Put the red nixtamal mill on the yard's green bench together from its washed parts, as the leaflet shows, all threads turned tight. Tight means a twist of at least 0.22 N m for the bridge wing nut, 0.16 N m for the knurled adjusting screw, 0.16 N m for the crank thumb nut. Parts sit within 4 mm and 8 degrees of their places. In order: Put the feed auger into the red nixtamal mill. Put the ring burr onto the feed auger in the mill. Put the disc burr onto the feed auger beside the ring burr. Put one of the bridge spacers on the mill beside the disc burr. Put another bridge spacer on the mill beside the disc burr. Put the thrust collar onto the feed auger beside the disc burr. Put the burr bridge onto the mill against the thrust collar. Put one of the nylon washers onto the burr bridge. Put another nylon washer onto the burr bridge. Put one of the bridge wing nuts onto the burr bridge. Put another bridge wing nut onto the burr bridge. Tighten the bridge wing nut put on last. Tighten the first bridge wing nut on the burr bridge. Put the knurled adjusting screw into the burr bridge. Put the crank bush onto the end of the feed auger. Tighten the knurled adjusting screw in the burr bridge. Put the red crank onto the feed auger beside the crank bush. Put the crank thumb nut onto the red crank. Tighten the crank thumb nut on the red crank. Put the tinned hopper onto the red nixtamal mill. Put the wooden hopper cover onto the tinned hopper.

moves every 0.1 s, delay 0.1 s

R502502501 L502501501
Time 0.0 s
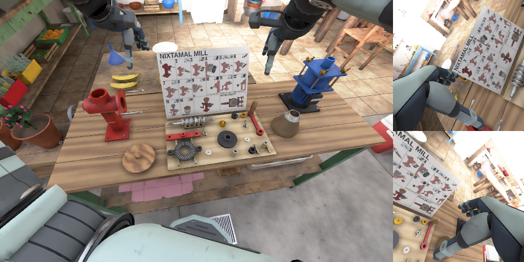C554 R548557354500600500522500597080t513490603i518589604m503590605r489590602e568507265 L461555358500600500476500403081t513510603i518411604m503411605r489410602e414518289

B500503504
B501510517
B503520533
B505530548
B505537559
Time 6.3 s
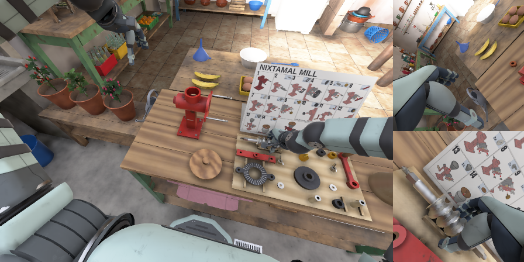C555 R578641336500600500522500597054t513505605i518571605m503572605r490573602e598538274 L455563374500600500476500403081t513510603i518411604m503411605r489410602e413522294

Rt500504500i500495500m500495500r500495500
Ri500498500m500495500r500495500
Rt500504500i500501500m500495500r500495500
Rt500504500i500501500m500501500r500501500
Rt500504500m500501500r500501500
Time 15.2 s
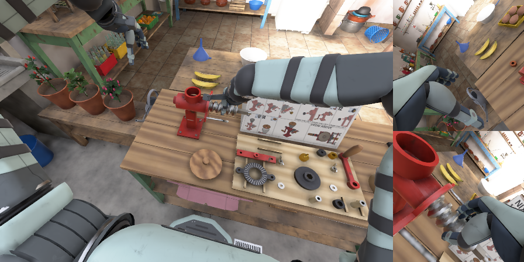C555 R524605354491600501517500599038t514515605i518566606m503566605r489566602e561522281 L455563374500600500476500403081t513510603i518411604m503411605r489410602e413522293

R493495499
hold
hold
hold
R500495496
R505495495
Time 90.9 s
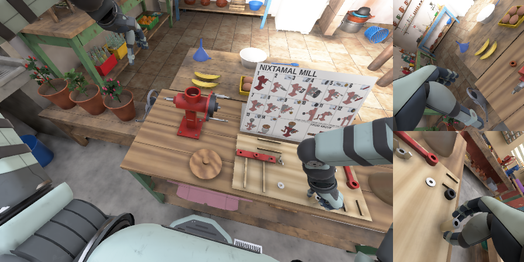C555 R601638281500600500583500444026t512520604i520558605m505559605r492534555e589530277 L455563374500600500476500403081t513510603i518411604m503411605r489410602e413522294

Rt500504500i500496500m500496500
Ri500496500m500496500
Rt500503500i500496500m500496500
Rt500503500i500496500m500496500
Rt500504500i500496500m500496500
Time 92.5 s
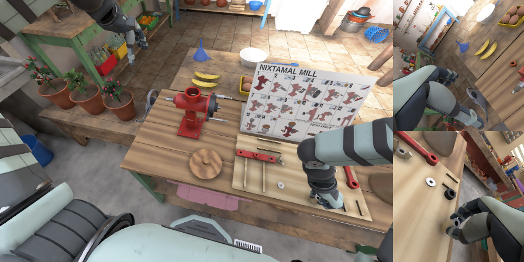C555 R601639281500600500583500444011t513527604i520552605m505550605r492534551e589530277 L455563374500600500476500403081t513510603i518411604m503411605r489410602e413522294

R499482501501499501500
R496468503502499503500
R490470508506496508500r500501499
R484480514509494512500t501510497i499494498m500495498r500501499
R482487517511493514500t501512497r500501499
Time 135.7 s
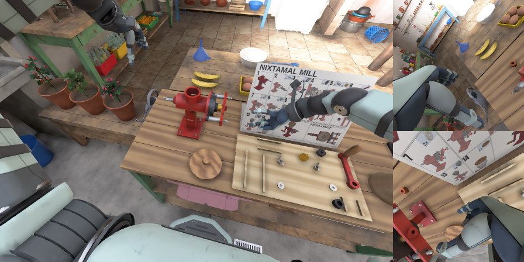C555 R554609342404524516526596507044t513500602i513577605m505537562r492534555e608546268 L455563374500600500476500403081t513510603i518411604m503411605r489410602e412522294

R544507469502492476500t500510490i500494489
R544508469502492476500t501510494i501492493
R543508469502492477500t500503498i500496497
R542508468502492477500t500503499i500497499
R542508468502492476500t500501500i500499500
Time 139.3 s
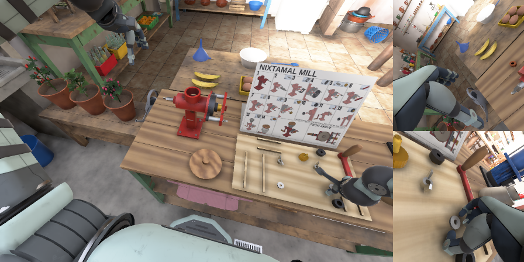C555 R626647292500600500589500545021t514516591i514563591m505537563r492534555e618543244 L455563374500600500476500403081t513510603i518411604m503411605r489410602e412522294

hold
Rt500502500i500499501
Rt501505500i500495501
Ri500495500
Ri500495500
Rt500502500i501495500
Ri501495500
Rt500502500i501495500
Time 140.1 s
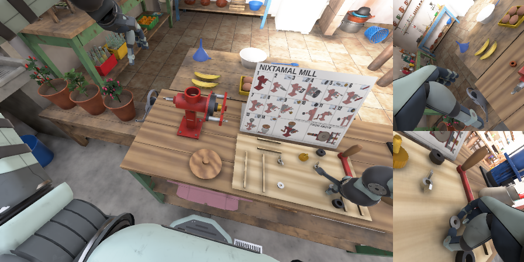C555 R626647292500600500589500545013t515521591i514556592m505537563r492534555e618543244 L455563374500600500476500403081t513510603i518411604m503411605r489410602e412522294

Rt500503500i500495500
Rt500500499i500499499
Rt500502498i500497498m500500498r500500499
Rt500503498i501497498m500500497r500500497
Rt501504499i501496499
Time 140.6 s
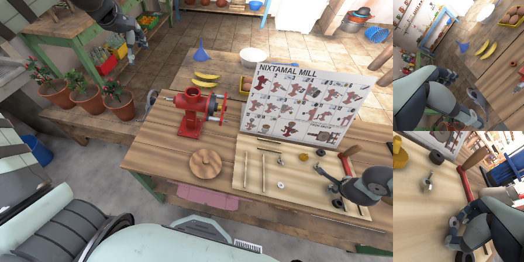C555 R626647292500600500589500545010t514522590i515553591m505537561r492534555e619543244 L455563374500600500476500403081t513510603i518411604m503411605r489410602e412522294

Rt500504499m500500497r500500498
Rr500500498
Rm500500497r500500498
R500499500
R500496500m500500497r500500498
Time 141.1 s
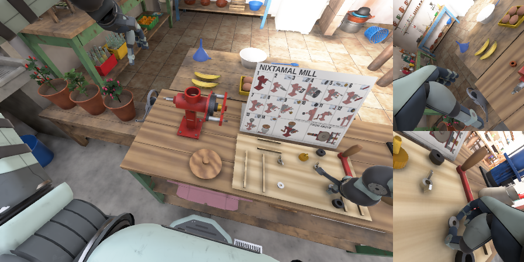C555 R626647292500600500589500545009t514523591i515553592m505537557r492534551e619543244 L455563374500600500476500403081t513510603i518411604m503411605r489410602e413522294

R500493499
R499490498
R499487499i500495498m500501499r500501499e499494494
R498476501500500501500e497489489
R495467504500500503500e495482486
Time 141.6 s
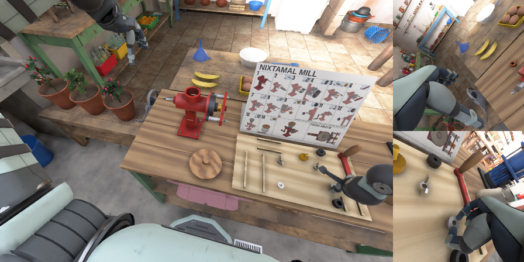C555 R626642292500600500589500545009t514523591i515553592m505537554r492535549e618539240 L455563374500600500476500403081t513510603i518411604m503411605r489410602e412522294

R485469514501501509500e493484493
R475478525502502515500
R469484530503502518500
R469487531503501519500
R469489531503501520500
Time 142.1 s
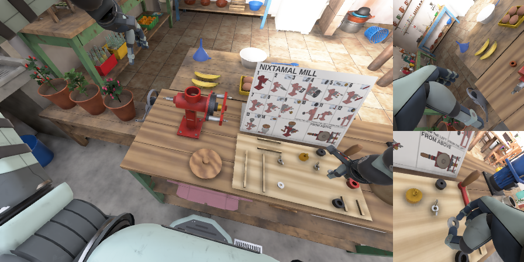C555 R616629301481598503589516543009t514523591i515553592m505538554r492535549e615534239 L455562374500600500476500403081t513510603i518411604m503411605r489410602e413522294

R469489530503502519500
R468488530503502519500
R469489530504501519500
R469490530504502519500
R469490530503502519500
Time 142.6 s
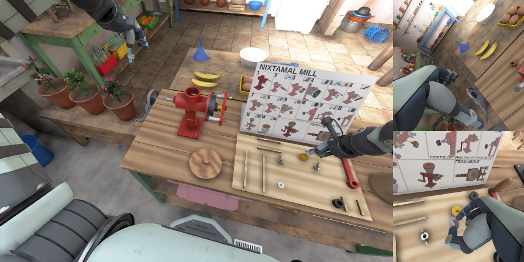C555 R596623320444582510577547543009t514523591i515553592m505538554r492535549e614535247 L455562374500600500476500403081t513510603i518411604m503411605r489410602e413522294

R469489530503501519500
R468489530503501519500
R468490529503502518500
R468490530504502518500
R468490530504502519500
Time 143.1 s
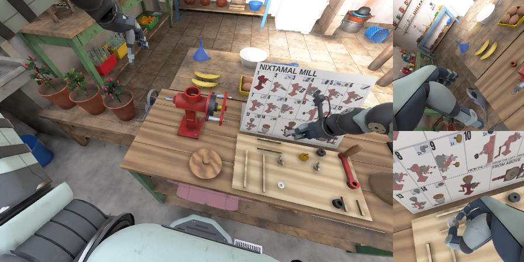C555 R578616337420558515558569543009t514523591i515553592m505538554r492535549e612540256 L455562374500600500476500403081t513510603i518411604m503411605r489410602e413522294

R468491530503502519500
R468491530503502519500
R467490529504502519500
R467490529504502519500
R467491529503501518500
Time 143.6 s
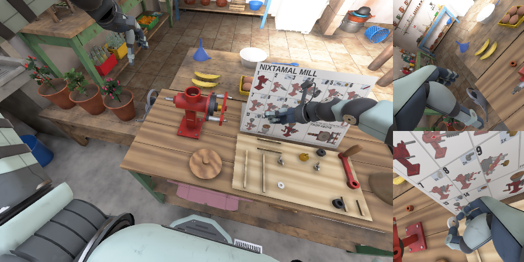C555 R562611353406528520535582546009t514523591i515553592m505538554r492535549e611548265 L455562374500600500476500403081t513510603i518411604m503411605r489410602e413522293

R465492527503501516500
R463493524503502514500
R464496517502501509500
R469498510
R481499504500501501500
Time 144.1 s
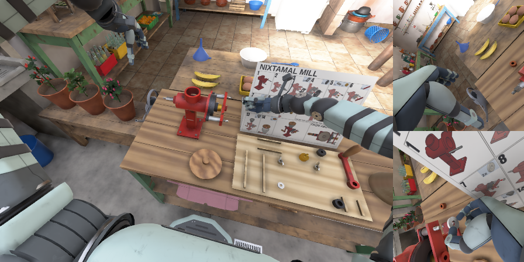C555 R543606367403501523512586549009t514523591i515553592m505538554r492535549e604558276 L455562374500600500476500403081t513510603i518411604m503411605r489410602e412522293

hold
hold
hold
hold
R500499499
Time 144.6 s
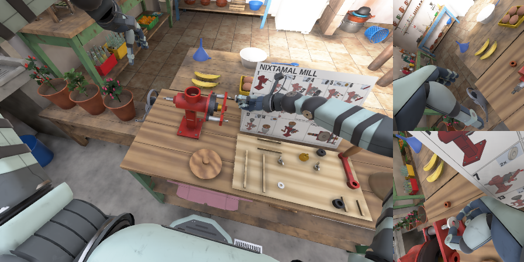C555 R538606368403500524512586549009t514523591i515553592m505538554r492535549e602559279 L455562374500600500476500403081t513510603i518411604m503411605r489410602e412522293

hold
R501499498
R501499498
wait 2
R497499498501504502500
R494500498501508504500
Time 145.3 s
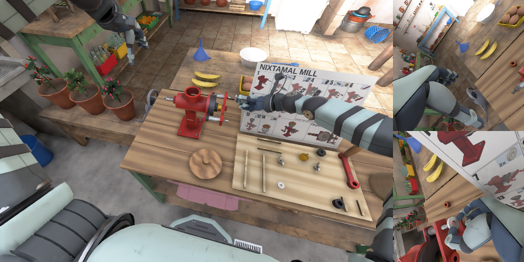C555 R538606368403500524512586549009t514523591i515553592m505538554r492535549e602559279 L455562374500600500476500403081t513510603i518411604m503411605r489410602e413522293

R494501497501510505500
R495500497501509505500
R497500498501505503500
hold
R499499500
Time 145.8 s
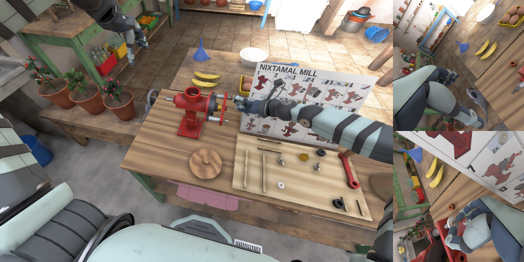C555 R536606368407493537512587549009t514523591i515553592m505538554r492535549e605561277 L455562374500600500476500403081t513510603i518411604m503411605r489410602e413522293

R498499500
R497499499
R497500499
R496499500
R495499500
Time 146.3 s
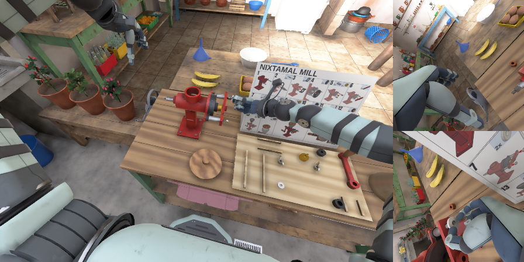C555 R535606368407492537512586549009t514523591i515553592m505538554r492535549e604561277 L455562374500600500476500403081t513510603i518411604m503411605r489410602e413522293

hold
hold
hold
R495499500
R491499501
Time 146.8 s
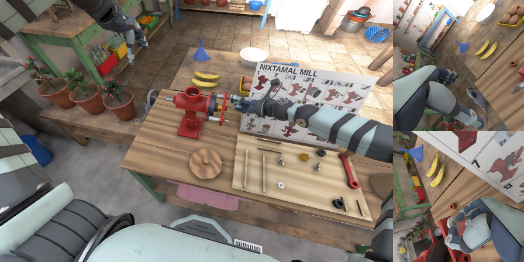C555 R533606369407492537512586549009t515523591i515553592m505538554r492535549e603561278 L455562374500600500476500403081t513510603i518411604m503411605r489410602e412522293

R491499501
R493499500t499502499i501496498r500501499
Rt500501499i500499499r500501500
Rt500499500i500501500r500499500
Rr500499501
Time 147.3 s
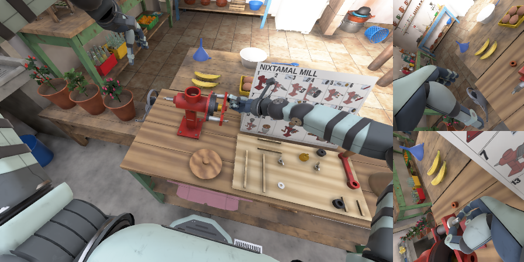C555 R530606369407493537512586549010t514523591i515553592m505538554r492536548e602561280 L455562374500600500476500403081t513510603i518411604m503411605r489410602e413522293

Rt500498500i500501500
Rt499496500i499505500m500499503r500500502
Rt499495500i499507500r500500502
Rt499493500i499508499m500500505r500499504
Rt500496499m500500505r500499504
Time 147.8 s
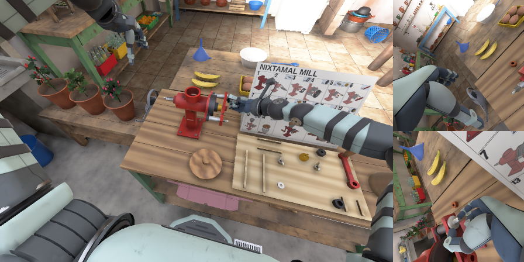C555 R530606369407492537512586549016t514519591i514558592m505537556r492535550e602561280 L455562374500600500476500403081t513510603i518411604m503411605r489410602e413522293

Rt500499500m500500504
Rt500501500r500500502
Rm500500501
Rm500500501r500500501
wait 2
R519500493500500499500
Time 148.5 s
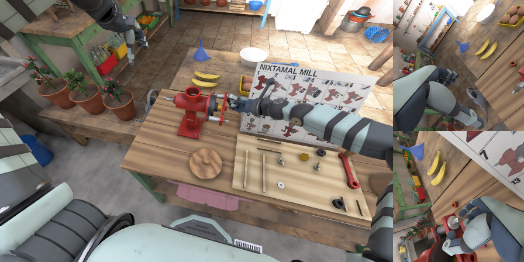C555 R530606369407492537512586549021t513516591i514563591m505537562r492534555e602561280 L455562374500600500476500403081t513510603i518411604m503411605r489410602e413522293

R537500486499500497500
R542502475495501491500
R537504464491502484500e517477474
R528506459489502479500
R521508458488502477500
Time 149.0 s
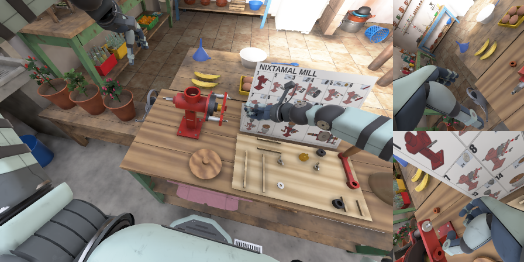C555 R547609357409512539528587540021t513516591i514563591m505537562r492534555e610555269 L455563374500600500476500403081t513510603i518411604m503411605r489410602e412522293

R518508458487503475500
R518508458486503475500
R518508458486502475500
R519508458487502475500
R519508458487503475500
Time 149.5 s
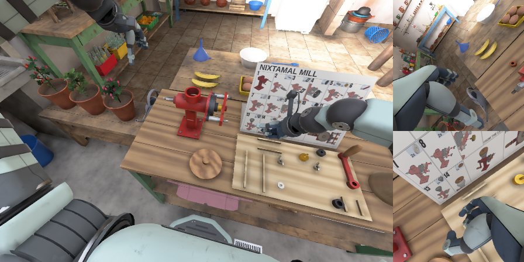C555 R558615335426559534566572519021t513516591i514563591m505537562r492534555e608539262 L455563374500600500476500403081t513510603i518411604m503411605r489410602e412522294

R518509458487503475500
R517509458487502475500
R517509459487503475500e471484517
R518510459487503475500
R517511459486503475500
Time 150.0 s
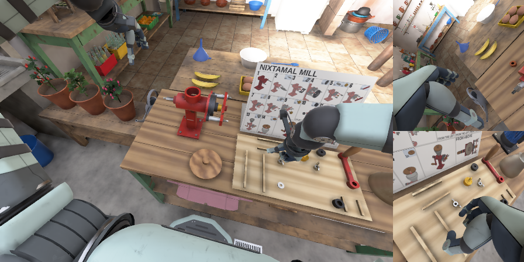C555 R569621312462591519592538501021t513516591i514563591m505537562r492534555e597526266 L455563374500600500476500403081t513510603i518411604m503411605r489410602e413522294

R517512459487503475500e452490528
R516514462488502477500e446495529
R511521474492501484500e456507529
R506526487496501492500e475518526
R503518495e490515515
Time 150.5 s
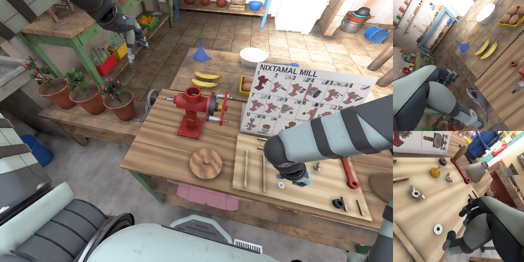C555 R578632294500600500600500494021t513516591i514563591m505537562r492534555e572526282 L455563374500600500476500403081t513510603i518411604m503411605r489410602e413522294

hold
R501500498
hold
R500502499
R500513499
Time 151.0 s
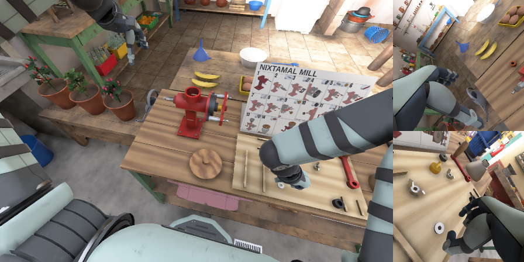C555 R578634294500600500600500494021t513516591i514563591m505537562r492534555e571528284 L455562374500600500476500403081t513510603i518411604m503411605r489410602e413522294

R500524498
R500523499
R500517499
R500514498
R500513498
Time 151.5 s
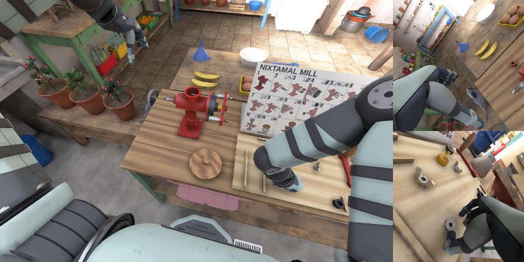C555 R578645293500600499600500493021t513516591i514563591m505537562r492534555e570537290 L455563374500600500476500403081t513510603i518411604m503411605r489410602e413522293

R500508499
hold
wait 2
R501499499
Rt500502500i500499500
Rt501505500i501495501
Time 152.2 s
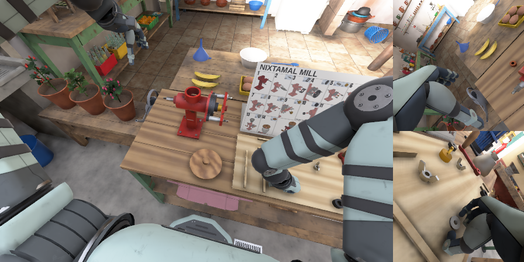C555 R578647293500600500600500493021t513516591i514563591m505537562r492534555e569539291 L455563374500600500476500403081t513510603i518411604m503411605r489410602e413522294

hold
Ri500495500
Rt500502500i500494500
Ri501494500
Rt500502500i501495500
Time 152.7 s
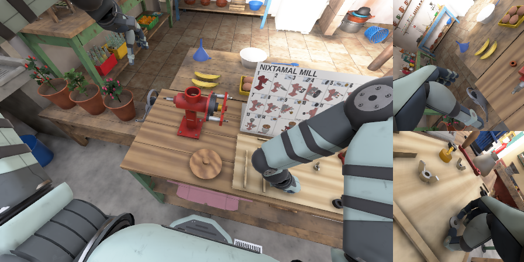C555 R578647293500600500600500493011t514521591i515554592m505537562r492534555e569539291 L455563374500600500476500403081t513510603i518411604m503411605r489410602e413522294

Rt501503500i501494500
Rt500500499i500499499
Rt500502498i500497498m500500499r500500499
Rt500504498i500497498m500500497r500500497
Ri501495498
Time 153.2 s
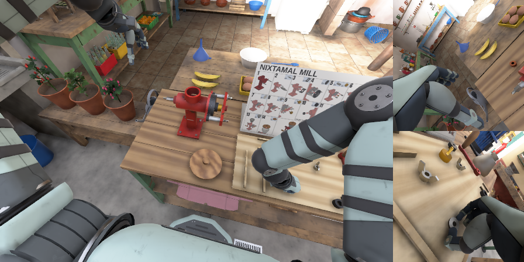C555 R578647293500600500600500493010t514522591i515552592m505537562r492534555e569539291 L455563374500600500476500403081t513510603i518411604m503411605r489410602e413522294

Rm500500497r500500498
Rm500500497r500500498
Rr500500498
Rm500500497r500500498
hold
R501499499r500501498
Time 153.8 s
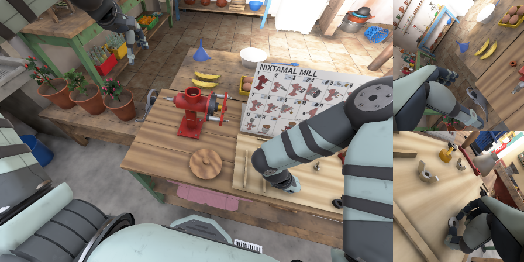C555 R578647293500600500600500493009t515523591i515553592m505537555r492534550e569539291 L455563374500600500476500403081t513510603i518411604m503411605r489410602e413522294

R501495499
R500491499
R500489499
R500483499
R499471501501499501500
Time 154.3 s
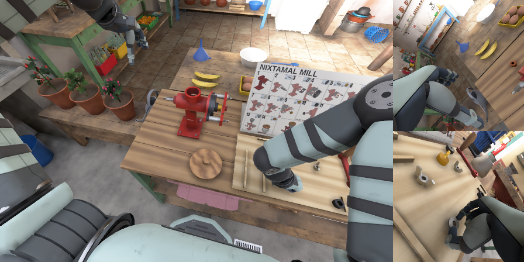C555 R578642293500600500600500493009t515523591i515553592m505537555r492535549e570534288 L455563374500600500476500403081t513510603i518411604m503411605r489410602e413522294

R496465506503499505500
R492467513505498512500e527471467
R490471520506497516500e535478465
R490476522507496517500
R489478523508496518500
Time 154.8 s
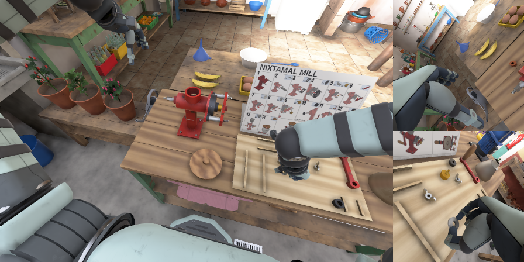C555 R573625302479597509598521499009t515523591i515553592m505537555r492535549e583520271 L455563374500600500476500403081t513510603i518411604m503411605r489410602e413522294

R488478523508497518500
R488478523508497518500
R488479523508497517500
R489479522507497517500
R488479523508496518500
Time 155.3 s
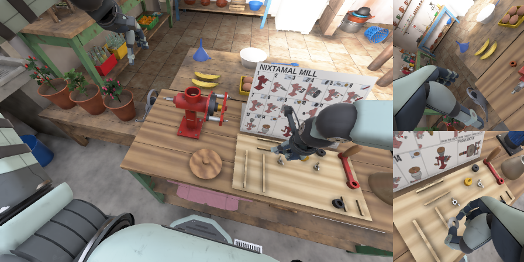C555 R565613315448583519585551509009t515523591i515553592m505537555r492535549e597520258 L455563374500600500476500403081t513510603i518411604m503411605r489410602e413522294

R488479523508496518500
R488479522508497517500
R488479522508497517500
R488479523508497517500
R488483521508497517500
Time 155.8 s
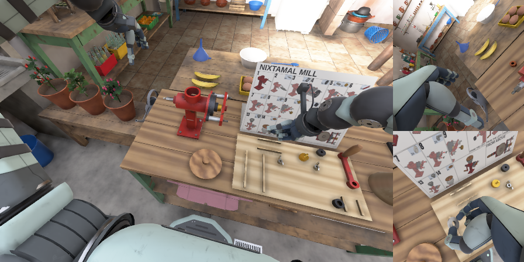C555 R558601329423559526564573524009t515523591i515553592m505537555r492535549e606527252 L455563374500600500476500403081t513510603i518411604m503411605r489410602e413522294

R486487519508496518500
R485493515507496518500
R484501510507497517500
R483509505508497517500
R481516501508497518500
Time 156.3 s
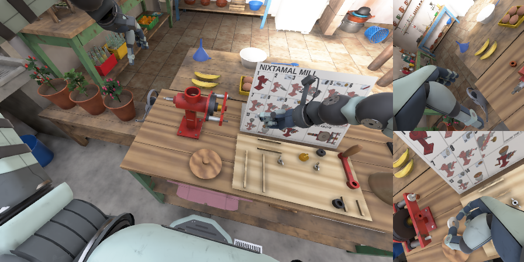C555 R549598336407527526536585538009t515523591i515553592m505537555r492535549e613539253 L455563374500600500476500403081t513510603i518411604m503411605r489410602e413522294

R478520499508497517500
R473521499507497516500
R469517501506498513500
R468509504503499507500
R474503503
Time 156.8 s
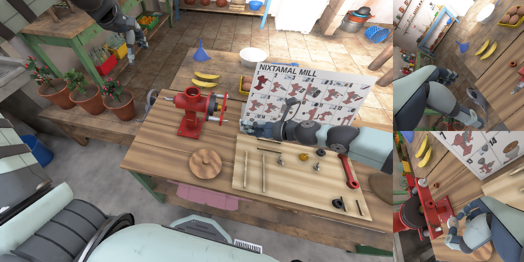C555 R534606337403500523512587548009t515523591i515553592m505537555r492535549e614552261 L455563374500600500476500403081t513510603i518411604m503411605r489410602e412522294

R487500501
hold
hold
hold
hold
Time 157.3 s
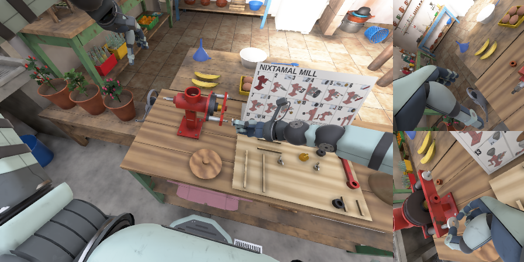C555 R531606338403500523512587548009t515523591i515553592m505537555r492535549e613552264 L455563374500600500476500403081t513510603i518411604m503411605r489410602e412522294

R497500499501503502500
R495501499502507504500
R495501499501507505500
R495501498501506504500
R496500499501504502500
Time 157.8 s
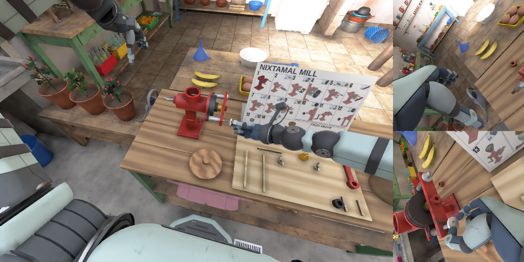C555 R529607338405494531511587549009t515523591i515553592m505537555r492535549e613554264 L455563374500600500476500403081t513510603i518411604m503411605r489410602e413522294

R497500499
R497499500
R496499500
R495500500
R495500500
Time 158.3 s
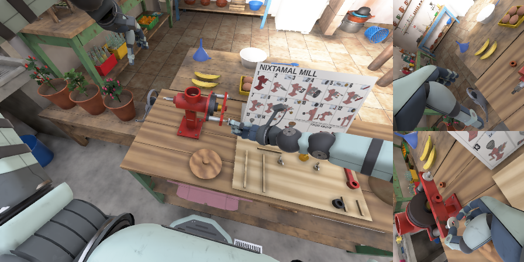C555 R527607339406493534511587549009t515523591i515553592m505537555r492535549e613555265 L455563374500600500476500403081t513510603i518411604m503411605r489410602e413522294

hold
hold
hold
R495499500
R491499501
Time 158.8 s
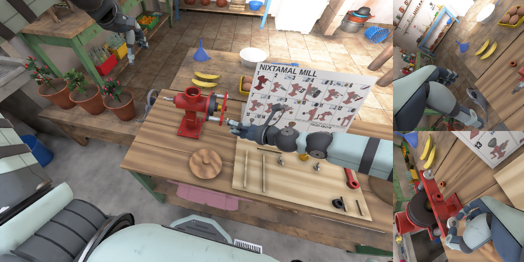C555 R525607339406493534511586549009t515523591i515553592m505537555r492535549e612555267 L455563374500600500476500403081t513510603i518411604m503411605r489410602e412522294

R491499501
R493499501t499502498i500496498m500501499r500501500
R496500500t500501499i500499499m500500499
Rt500499500i500501500m500499500r500499500
Rm500499501r500499500
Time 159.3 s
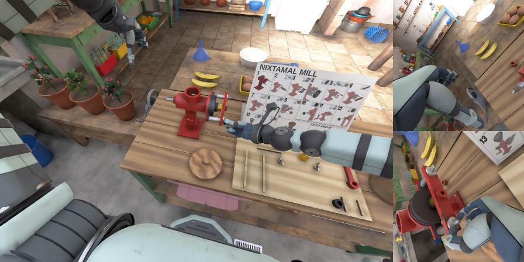C555 R522607340406493534511586549010t515523591i515553592m505537554r492535549e610555269 L455563374500600500476500403081t513510603i518411604m503411605r489410602e413522294

Rt500498500i500501500
R500499499t500497500i500505500m500500502r500500502
Rt499495500i499507500m500500503r500500503
Rt499493500i499508499m500500505r500499504
Rt499496500m500500505r500499504
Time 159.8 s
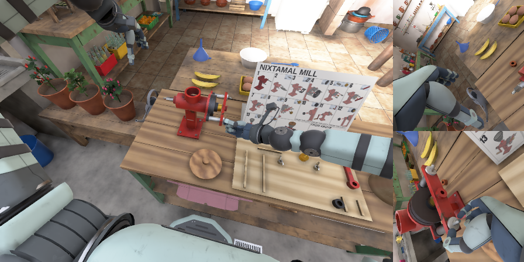C555 R522607340406493534511587549019t514517591i514560592m505536558r492534552e610555269 L455563374500600500476500403081t513510603i518411604m503411605r489410602e413522294

Rt500499500r500500503
Rr500500502
hold
Rm500500501r500500501
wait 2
R514499495
R528499492e516504478
